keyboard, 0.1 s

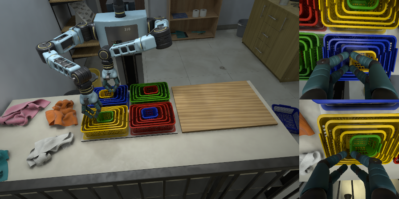R -324 680 610, 3 98 -18, 100 -2 7, 7, tips 19 -12 131, 19 11 131, -19 11 131, -19 -12 131. L -257 680 805, -1 98 -18, -100 -2 -9, 2, tips 19 10 130, 19 -8 129, -19 -9 130, -19 8 130. Base. Camera 806, -4 70 72, 100 5 0

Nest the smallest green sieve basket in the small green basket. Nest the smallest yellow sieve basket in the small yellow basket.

L> z5
